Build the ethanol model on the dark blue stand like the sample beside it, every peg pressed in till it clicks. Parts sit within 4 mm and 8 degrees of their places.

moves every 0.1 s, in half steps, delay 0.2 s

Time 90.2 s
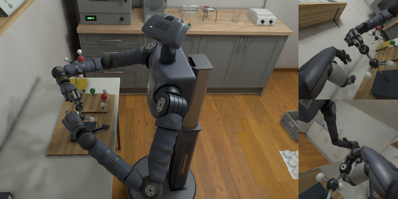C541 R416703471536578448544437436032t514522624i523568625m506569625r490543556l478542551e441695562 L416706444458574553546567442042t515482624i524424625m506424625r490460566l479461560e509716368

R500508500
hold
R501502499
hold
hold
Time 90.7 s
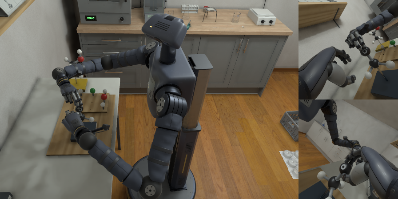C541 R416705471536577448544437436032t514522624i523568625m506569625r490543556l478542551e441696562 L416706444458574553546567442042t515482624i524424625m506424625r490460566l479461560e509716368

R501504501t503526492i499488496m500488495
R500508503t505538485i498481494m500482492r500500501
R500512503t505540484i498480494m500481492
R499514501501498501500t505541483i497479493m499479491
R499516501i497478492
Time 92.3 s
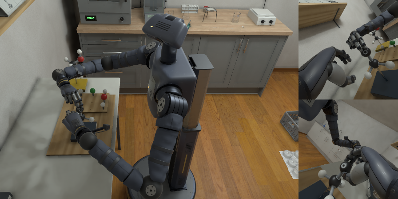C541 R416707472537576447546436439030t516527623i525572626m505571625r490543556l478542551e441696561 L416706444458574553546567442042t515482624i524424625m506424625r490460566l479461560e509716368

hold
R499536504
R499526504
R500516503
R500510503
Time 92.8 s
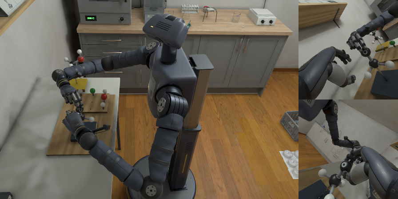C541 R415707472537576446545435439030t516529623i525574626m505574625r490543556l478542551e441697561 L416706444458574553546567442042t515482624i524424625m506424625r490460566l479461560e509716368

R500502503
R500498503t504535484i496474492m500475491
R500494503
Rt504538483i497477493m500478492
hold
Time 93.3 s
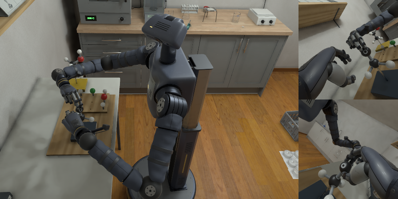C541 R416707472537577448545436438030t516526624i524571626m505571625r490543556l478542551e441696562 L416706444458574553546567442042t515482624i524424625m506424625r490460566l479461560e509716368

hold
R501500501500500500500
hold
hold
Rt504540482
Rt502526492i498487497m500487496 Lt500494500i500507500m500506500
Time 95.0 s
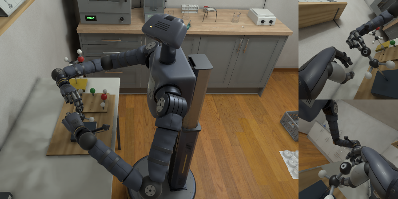C541 R416706472537577448545437437060t515510625i524584626m506585625r490541561l478539555e441696562 L416706444458574553546567442018t515470625i523438625m506438625r490460566l479461560e509716368

R484474526499504501500r500500502
R475478539496516502500r500500502l501500502
R470496548492528500500r500500502
R470522551487540502500r500500502
R473544554487548502500r500500502l500500501
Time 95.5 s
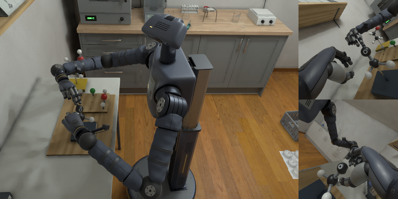C541 R412702477534577446543436436059t515509625i523584626m506584626r490541563l478539558e442694566 L416706444458574553546567442017t515469624i524437625m506437625r490460566l479461560e509716368

R478548561490550502500
R481546566494548500500
R482546573499546499500
R486542579500544497500
R489538581503544497500
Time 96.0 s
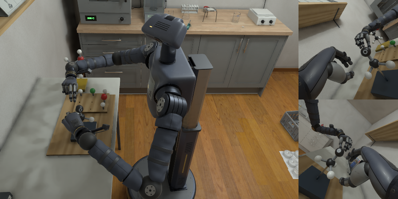C541 R404712492506572431515431429059t515509625i523584626m506584626r490541566l478539560e458701586 L416706444458574553546567442017t515469624i524437625m506437625r490460566l479461560e509716368

R493536582503544497500
R497530584503544497500
R503526583504546496500
R506520583503546494500
R508518583501546496500
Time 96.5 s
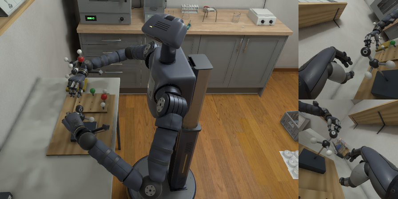C541 R400722514479573435482432429059t515509625i523584626m506584626r490541566l478539560e478698604 L416706444458574553546567442017t515469624i524437625m506437625r490460566l479461560e509716368

R511516583503546497500
R511514580503546497500
R511516575501544496500
R510520566500540497500
R504528555501534499500
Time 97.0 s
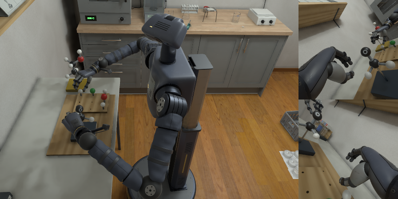C541 R401727540455576453448435445059t515509625i523584626m506584626r490541566l478539560e501687617 L416706444458574553546567442017t515469624i524437625m506437625r490460566l479461560e509716368

R498534541501528499500
R491538519
R489534501
R494518495
hold
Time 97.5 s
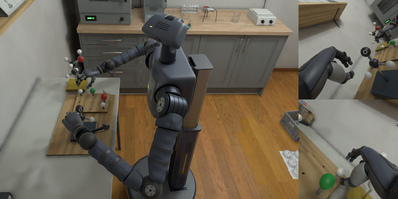C541 R401734551446577465436436458059t515509625i523584626m506584626r490541566l478539560e508693615 L416706444458574553546567442017t515469624i524437625m506437625r490460566l479461560e509716368

hold
hold
hold
R488514495501502499500t500501500m500498500 L500498503494504503500
R481524491t500509500i500491500m500490500 L502498507489510509500
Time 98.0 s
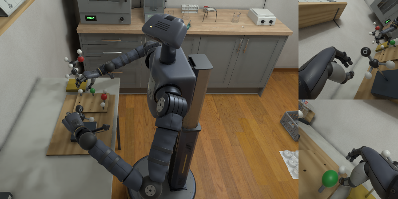C541 R400736550446577465436436458059t515509625i523584626m506584626r490541566l478539560e508695614 L416706444458574553546567442017t515469624i524437625m506437625r490460566l479461560e509716368

R484522491t500511500i500489500m500488500 L503496511484514512500
R491512495t499511500i500489500m500487500 L504494514479514514500
R497504497t499511500i500487500m500487500 L505494515477516517500
R500500500t500511500i500487500m500489500 L507494517475520518500
Rt500511499i500493499m500494499 L508492518473520518500
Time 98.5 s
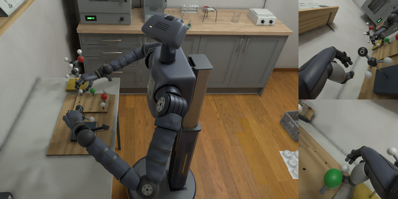C541 R396740549447577465435436458036t515520625i523573626m506570626r490541566l478539560e504698613 L416706447456577546533562429017t515469624i524437625m506437625r490460566l479461560e504714367

Rt500501499 L508492521470520519500
Rt501505498i500497498m500497498r500500499l501500499 L511490526463520520500
R500498500t501509497i499494498m500495497r500500497l501500497 L513488531459520522500
R500484500t501511497m500495498 L516486533454522524500
R500466497i499494499r500500497 L517486537450522525500
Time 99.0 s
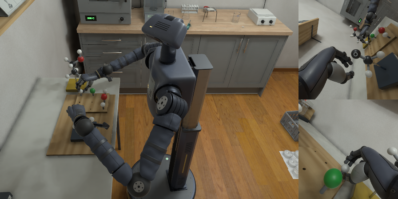C541 R397741549447577466435436458023t515526624i524565625m506564625r490541566l479539560e504698613 L418704451450580534510544411017t515469624i524437625m506437625r490460566l479461560e497709368

R498446482496506499500r500500497l501500498 L519486539449522524500
R495434461494512497500m499495499l501500498 L519488539449522521500
R491440432490518496500r500500497l500500498 L520490537454522518500
R487452410485524492500l500500498 L520494537457522515500
R486460399487520485500m500495498r500501497l500500498e433544467 L519496536461522510500
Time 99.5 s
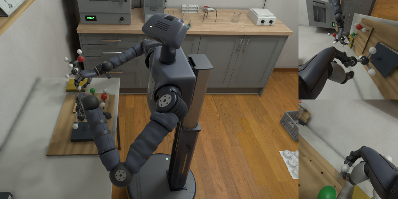C541 R396730544446577466433436463022t515527624i524564625m506563625r490540561l479539556e501691615 L422700460437577508486498401017t515469624i524437625m506437625r490460566l479461560e479699373

R488460397490512478500e421544456 L514498535465520509500
R489460399494502471500r500501498l500501498 L507504531468518509500
R491460403498494466500 L497512524472516507500
R491460408501488460500 L486520512483510504500
R491462411502484459500r499501499l500501499 L477524501
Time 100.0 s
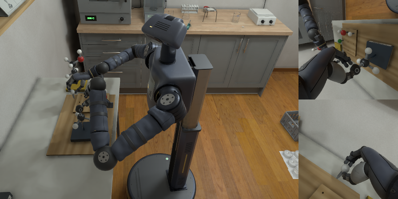C541 R393718516458584465417449478021t515527624i524564625m506562625r490541557l479540552e476699603 L426700470428569493468459414017t515469624i524437625m506437625r490460566l479461560e463689386

R491462414499480459500 L481518497
R492462417498480458500 L491510498
R490464421499480456500 L497502500
R489466425499480453500
R486468428496480453500
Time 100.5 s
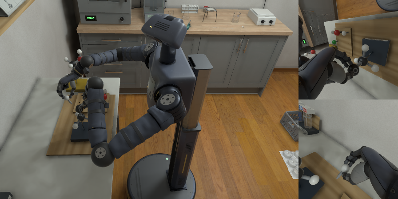C541 R393708492499593463409484463021t515527624i524564625m506562625r490542556l478541551e451694583 L422704471428568492467455417017t515469624i524437625m506437625r490460566l479461560e463690387

R485472433495482452500
R486476441495484452500
R489480450495486458500 Li500501500
R502488459495490463500
R518496471496492472500
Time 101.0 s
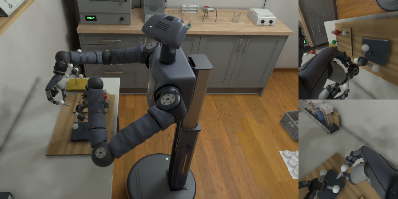C541 R391701475541584464416519448021t515527624i524564625m506562625r490542556l478541551e439688563 L422704471428568492467455417017t515469624i524437625m506437625r490460566l479461560e463690387

R529504486498496485500 Lt500500501
R531510498
R521508503
hold
hold
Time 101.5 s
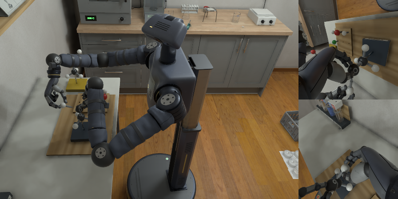C541 R398700469560572465426534443021t515527624i524564625m506562625r490542556l478541551e436688556 L422704471428568492467455417017t515469625i524437625m506437625r490460566l479461560e463690387

hold
hold
R501504501500498497500 Lt499500499
R504508501
R506508500
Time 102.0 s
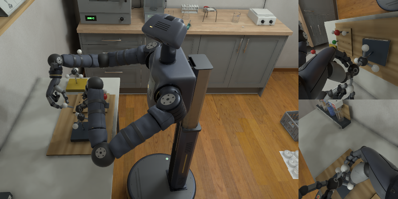C541 R398700469560572465426534443021t515527624i524564625m506562625r490542556l478541551e437688556 L422704471428568492467455417017t515469625i524437625m506437625r490460566l479461560e463690387

R506504500
R507502501
R507502501
R508502500501500499500
R508504500
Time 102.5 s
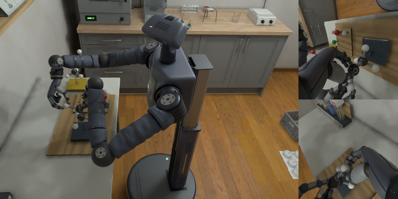C541 R400702469561572466426535442021t515527624i524564625m506562625r490542556l478541551e437689557 L422704471428568492467455417017t515470624i524437625m506437625r490460566l479461560e463690387

R507502501 Lt500499500
hold
R500500500
hold
Rt501514497i499492498m500494498r500501500
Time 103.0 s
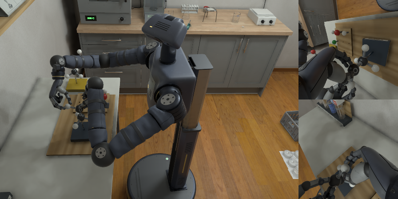C541 R401702469561571466427536442021t515527624i524564625m506562625r490542556l478541551e437690557 L422704471428568492467455417017t515469624i524437625m506437625r490460566l479461560e463690387

R503502500t502527491i498486495m500488494r500500501l500500501
R507502501t504539483i497480492m499482491 L497502500
R514504502i497479492r500501500 L494506500
R519506503t505538482i496478491m499480490r500501499l500500499 L492508500
R526506504t505537483i495477491m499479490 L487512499i499500500
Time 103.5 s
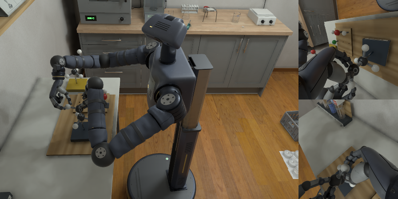C541 R402702469561571466427536442019t515528624i524563625m507562625r490542557l478541552e438690558 L421704471428568492467455417017t515469624i524437625m506437625r490460566l479461560e463690387

R530508506t504535484i494475490 L484514499500500500500
R531508504t504535483i496475491 L483516498t500498500
R531510507 L480518498t501493498i500504499m500503499r500500499l500500499
Lr500500498l500499498
Lr500500497
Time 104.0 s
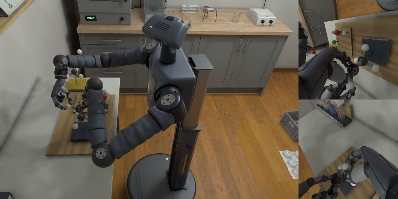C541 R404702470559572464425534443018t513535622i523570626m501566626r490543556l478541551e439691560 L421705471427568493466455417018t515470624i523436625m506437625r490460566l479461560e463690387

R504504496t504523488l501501500 L486512498m500501500l501499498
R491500492t503519491i488468489m505482491 L491506498
R485498492t503518491i488469490m504484492 L496502499
R481494491t502517492i488471491m503487493 L500500500
R480490490t500514494i488473493m502490495 L501498499
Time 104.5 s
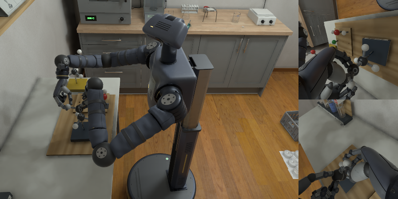C541 R405703471561572466426536443008t517543619i533573627m502560625r490543556l478542551e439692561 L421705471427568492466455417017t515470624i524437625m506439624r490460563l479460557e463690387

R481490491t500512495i490476493m503493496 L501498499
R485492492t500511496i491476493m503493496 L500500497t499504502i500498501m500498501r500500502l500500502
Rt500510497i492476494m503494497 Li500497501m500498501
Rt500513495m502495497 L501500499r500500502
R497488494t501516494 Lr500500502l500501501
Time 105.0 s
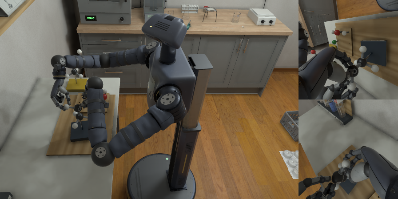C541 R402703471563571467428537442011t517539621i530574627m504558625r490543556l478542551e438690558 L421704471428568492466455417010t516464623i524440625m506439625r490460563l479460557e463690387

Ri492478494m501497497
hold
L503500497
hold
Rt502519491i494476493m501495497 L501500496
Rt502520491i494475493
hold
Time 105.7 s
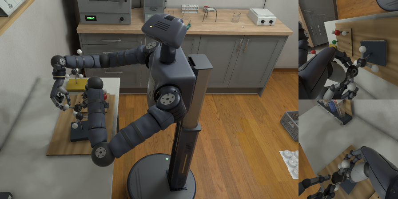C541 R402703471562571467427537442012t516538621i528574627m504558625r490543556l478542551e438691558 L421704471428569492466455417017t515469625i524437625m506437625r490460566l479461559e463690387

Rt502521490
R501500499500500500500
hold
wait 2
R501500499500500500500 L501500499
hold
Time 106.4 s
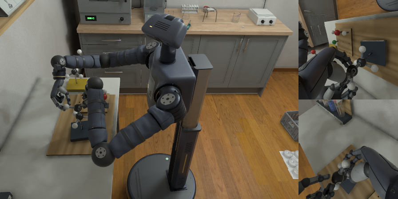C541 R402703471562571467427538443011t516539621i530574627m504558625r490543556l478542551e438691558 L421704471428569492466455417017t515469625i524437625m506437625r490460566l479461559e463690387

hold
Rt503520491i493476494m501496498
R500500500
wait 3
Rt502517493i495481496m501497499 Lt500503500i500497500m500497500
Rt501507497i498493499m500499499 Lt500506500i500494500m500494500
Rt500499500i500501500m500501500
Rt500498500i499502500m500502500
Rt500497501i499503500m500503500
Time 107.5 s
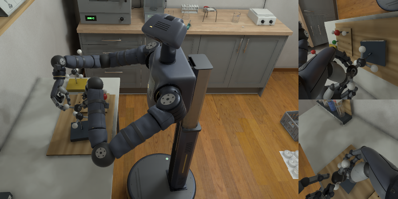C541 R402703471563571467427538443012t516539621i531574627m504558625r490543556l478542551e438691559 L422704471428569492466455417022t515472625i524435625m506435625r490460566l479461559e463690387

Rt500496500i499503499m500505500
Rt499484502i497505498m500517500r500500503l500500502
Rt499476502i496510498m501528499r500498506l501498505
Rt499479503i496507499m502527499r500499504l500499503
Rt500487501i497503500m502511500r500498506l501498505
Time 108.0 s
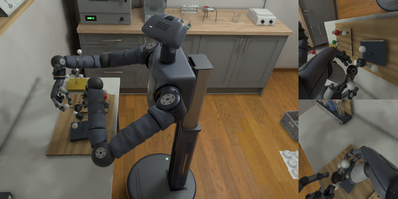C541 R402704471563571467427538443024t516533622i529579626m504565625r490543557l478542551e438691559 L422704471428569492466455417029t515475625i524431625m506431625r490460566l479461559e463690387

Rt500494501i498499500m501500501r500498504l500499504
Rt500497500m501495501
Ri499499500r500500502
Rl500500501
hold
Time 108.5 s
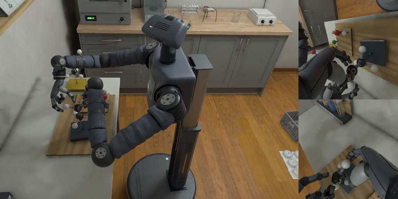C541 R402703471563571467427538443060t515510624i524585625m506585625r490540565l478539558e438691559 L422704471428569492466455417029t515475625i524431625m506431625r490460566l479461559e463690387

Ri500499500
L503498500
L513488501
R500498500 L524474503501500499500
R490480502497500503500 L517468502512496487500
R479464505496500504500 L501468499525490472500
R483468525489498506500 L487476494535488464500
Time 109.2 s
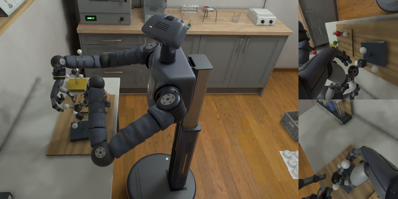C541 R402703471563571467427538443059t515510624i524584626m507584625r490540566l478540559e438691559 L424702471428569493466455417029t515475625i524431625m506431625r490460566l479461559e462689387

R497486551478494510500 L478482491538488461500
R519506571467492516500 L477486490539486460500
R540522582461490519500 L477486490542486460500
R551534584460490520500 L479488484545486460500
R555536579460490523500 L480492477548486459500
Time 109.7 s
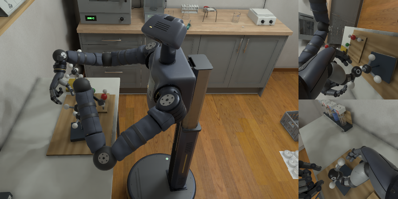C541 R400698480558570458427521435059t515510624i524584626m507584625r490540566l478540559e443694568 L422696470453588511468495406029t515475625i524431625m506431625r490460566l479461559e465693385

R558538574466490529500 L480498468550486459500
R559538572470492533500 L478506464552486461500
R563536570476494538500 L481510464549486464500
R566534567482496543500 L484514467546488467500
R568534562490500547500 L490512475536490476500
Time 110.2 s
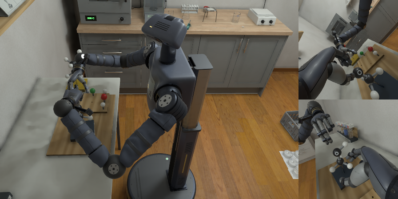C541 R414708501545566439433480429059t515510624i524584626m507584625r490540566l478540559e470710590 L418694464484586548488547413029t515475625i524431625m506431625r490460566l479461559e474705382

R569536555495504550500 L493510483523494483500
R568538548504510549500 L497504492511496491500
R563542538510516549500
R557544527518524546500 L500500500500500500500
R548546516525532541500 L500500500
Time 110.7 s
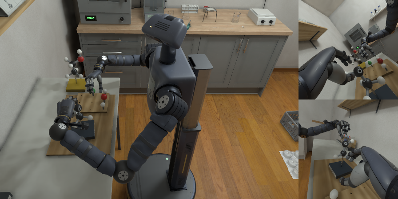C541 R432718519507575434449445433059t515510624i524584626m507584625r490540566l478540559e511713603 L415696459496570571507571430029t515475625i524431625m506431625r490460566l479461559e482714383

R534550504524532533500
R522552496520526526500
R508550491511514515500
R498542490504504504500
R495526493
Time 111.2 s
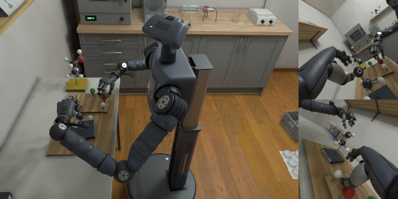C541 R440730522468581451451441435059t515510624i524584626m507584625r490540566l478540559e535714599 L416696459496570571506571430029t515475625i524431625m506431625r490460566l479461559e482714384

R497510497
hold
hold
hold
hold
